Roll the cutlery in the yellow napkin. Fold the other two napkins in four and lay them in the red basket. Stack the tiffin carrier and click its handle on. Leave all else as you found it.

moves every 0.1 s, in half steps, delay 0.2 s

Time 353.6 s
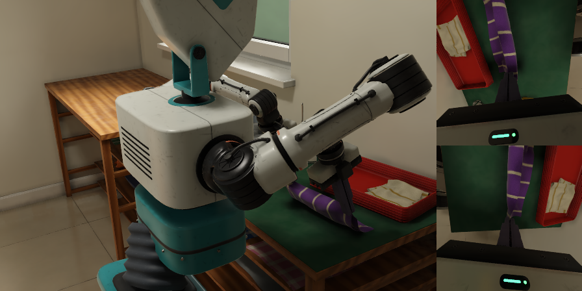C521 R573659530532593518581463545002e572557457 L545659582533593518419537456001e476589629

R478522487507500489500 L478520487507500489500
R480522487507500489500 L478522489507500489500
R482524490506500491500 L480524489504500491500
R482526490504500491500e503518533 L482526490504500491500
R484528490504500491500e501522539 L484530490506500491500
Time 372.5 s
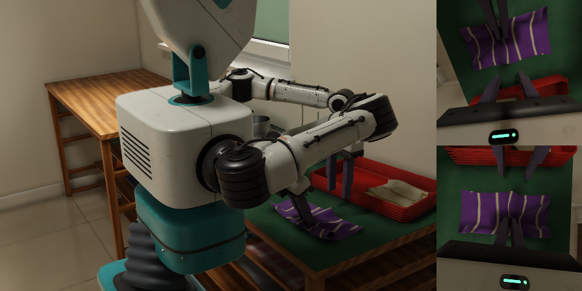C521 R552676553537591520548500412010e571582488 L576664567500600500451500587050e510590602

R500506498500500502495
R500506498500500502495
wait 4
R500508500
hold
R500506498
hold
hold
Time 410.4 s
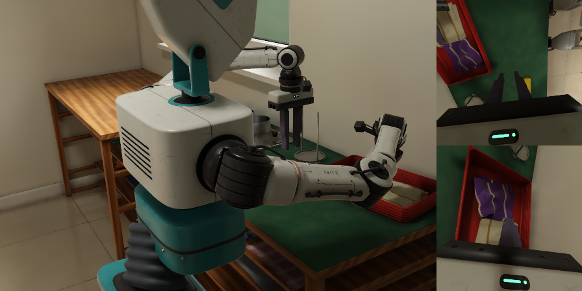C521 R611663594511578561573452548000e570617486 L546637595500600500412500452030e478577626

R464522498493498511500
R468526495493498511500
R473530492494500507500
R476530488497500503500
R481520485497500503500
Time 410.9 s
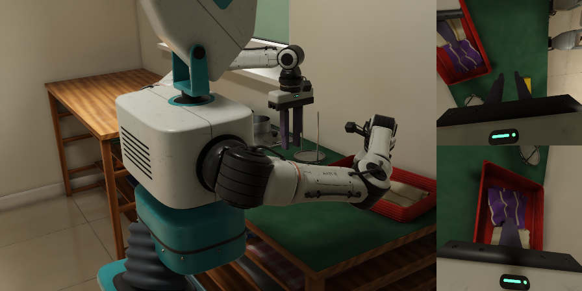C521 R601668593503583556577462552000e569619487 L546637595500600500412500452030e478577626

R481510485497500505500
R482502490497500505500
R488502491
R493502494
hold
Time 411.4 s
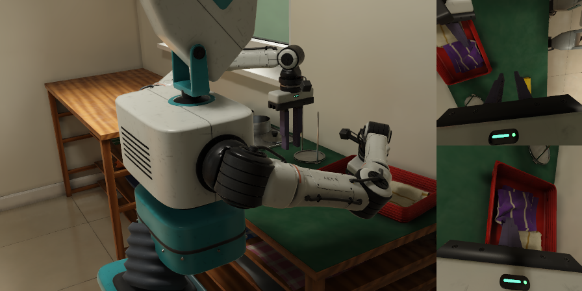C521 R596672590500584554578467552000e569622484 L546637595500600500412500452030e478577626

hold
hold
R500484500500500502510 L502502500500500498497
R500466498 L503502503
R501450494498500502500 L509506506500500498500
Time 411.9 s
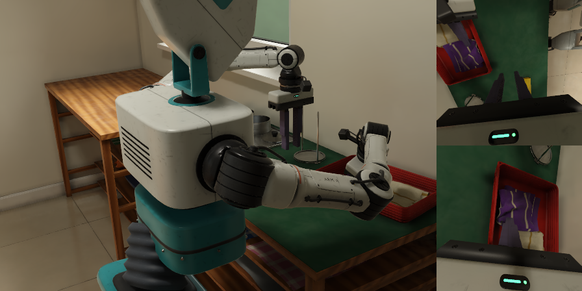C521 R595672589500585553578467553000e569622483 L546637595500600500412500452030e478577626

R503442486496500501515 L515510507501500496500
R504442472487504501500 L526516510503500495487
R502448455479510501507 L536520514504498493482
R499456440477514501500e513470489 L546526516504496491500
R498460428476514499506e514476483 L554532516507496489492
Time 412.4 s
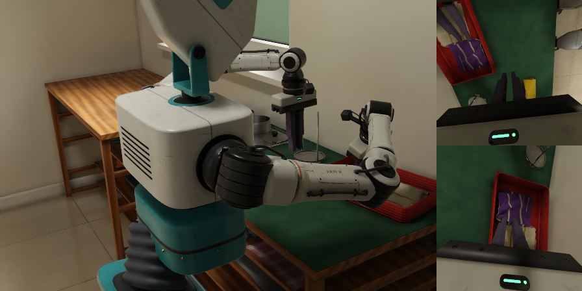C521 R595658584500588547580472553024e572615483 L551640597503600502412504452007e479578626

R495462421475512501500 L558534517507498489500
R491466420475512501500 L556534517506498491500
R486468425477508501500 L553532518506498491500e525510487
R483470429479502503500 L551530518505498489500e525508487
R479472428480500506500e512472472 L552530516505498489500
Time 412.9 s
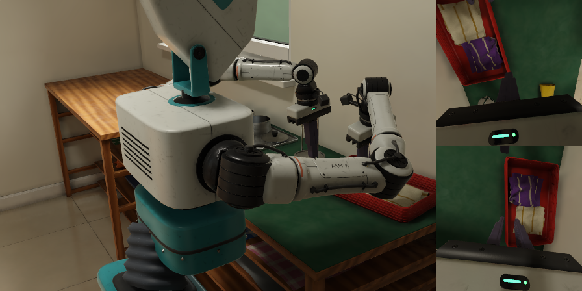C521 R594647564505596527586482547030e576608477 L565649602511599507415513450000e486583623

R475474429480500506500e515458462 L552532516507498489500
R473474428481502504500e515448462 L552530516507498489500
R472474426481502504500e514448458 L546530514506498491500
R470478426482500506500 L538530515506496491500
R469480427482500506500e505450458 L530530513504498491500
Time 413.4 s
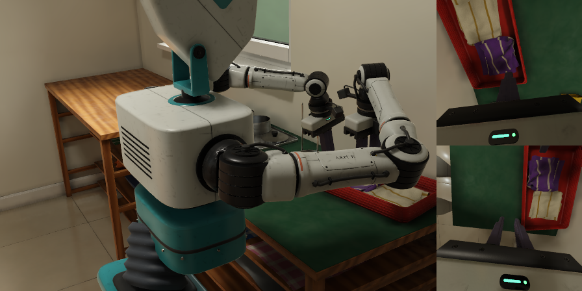C521 R587639544503600510587493548030e580598468 L579658607520597512417523449000e493586619

R469484429e504442444 L523532509504500493500
R471484430e501450431 L516532510
R469488429e497460430 L513534507
R468490433e494470435 L511534507
R470492442e494486445 L507530504
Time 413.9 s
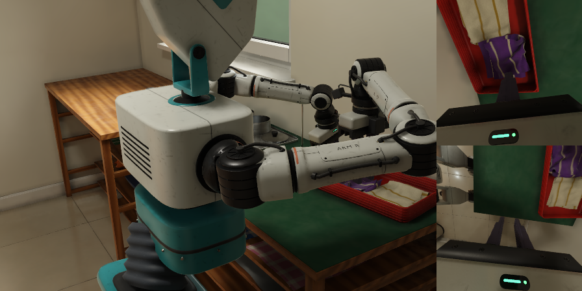C521 R579634524501600500588499548030e582585453 L586667610525596516419529449000e497591616

R474494451 L505524503
R482496463 L504518501
R489498477 L502512500
R494498488 L500506500
hold
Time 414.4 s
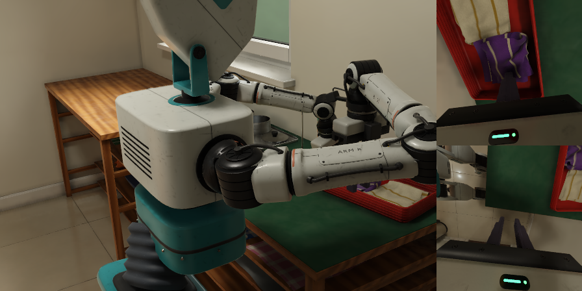C521 R573633511500600500588500548030e580581438 L588674610525596516419529449000e499595615

hold
hold
L503500503
L507500504
L510500502500498500500
L513500505
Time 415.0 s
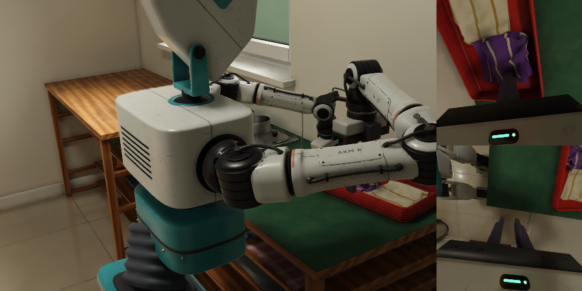C521 R572632510500600500588500548030e580581437 L588674611525596516419529449000e499596615

L515500507
L515500505
L515500505
L517500506
L518500504
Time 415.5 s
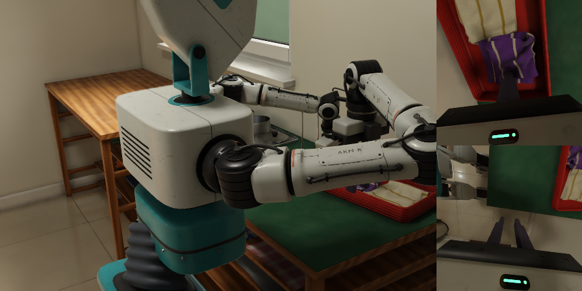C521 R572632510500600500588500548030e580581437 L592674612525596516420529448000e502597612

L515500505
L515500505500500500500
L513500505
L510500502
L506500501
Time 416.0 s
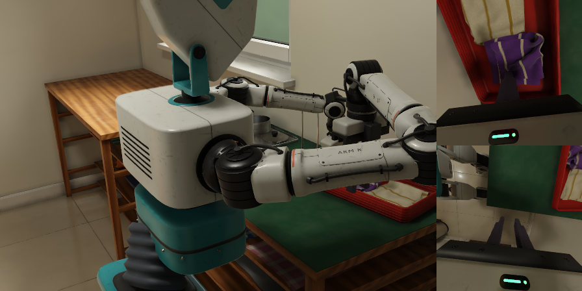C521 R572632510500600500588500548030e580581437 L596674614524596516420529448000e505598608

hold
hold
hold
R500496500 L500494500
R500484500e500480502 L500482500e500478500
R500466500e500462502 L500466500e500462500
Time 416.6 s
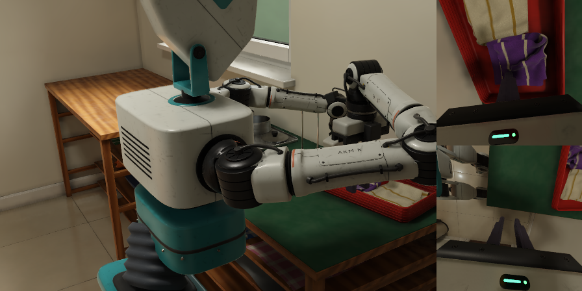C521 R572632510500600500588500548030e580581437 L597674614524596516420529448000e507598606

R500454500e500454502 L500452500e500454500
R500448500e500454502 L500448500e500454500
R500452500e500456502 L502452502e500456500
R500458500e500460502 L500460502e500460500
R500466500e500464502 L500466500e500464500
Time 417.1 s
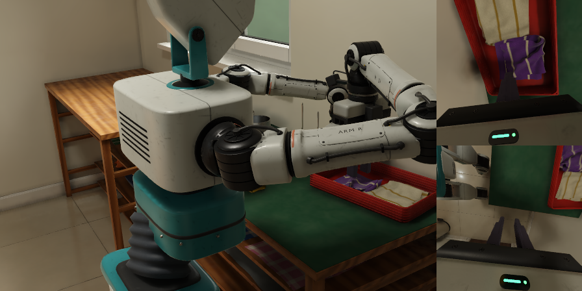C521 R572621510500600500588500548030e580572437 L598663614525596516420529448000e507589607

R500478500e500470500 L500478500e500472498
Le500484498
hold
hold
hold
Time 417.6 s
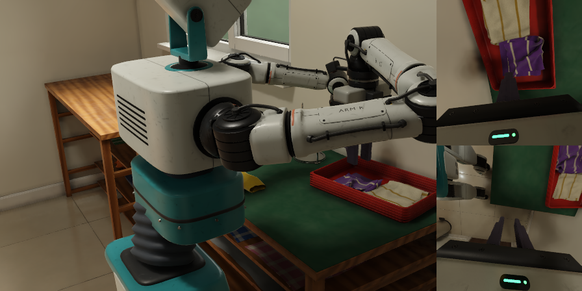C521 R572615510500600500588500548030e580563437 L597657614524596516420529448000e507580606

hold
L489488495498500502510
L476476488497500503500
L460464485497500505500
L449456480494500509508
